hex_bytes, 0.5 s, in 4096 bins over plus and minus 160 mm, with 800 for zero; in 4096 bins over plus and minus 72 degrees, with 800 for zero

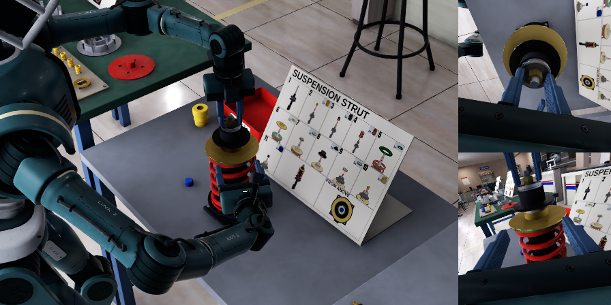R -24 1051 1249, -16 -1 99, 99 0 16, 80. L -40 983 1350, -1 100 1, 98 1 19, 31. Base. Camera 2022, -3 63 78, 100 4 0

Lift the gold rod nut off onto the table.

80080080080080080045D8017FE807805800E76B7A800800800
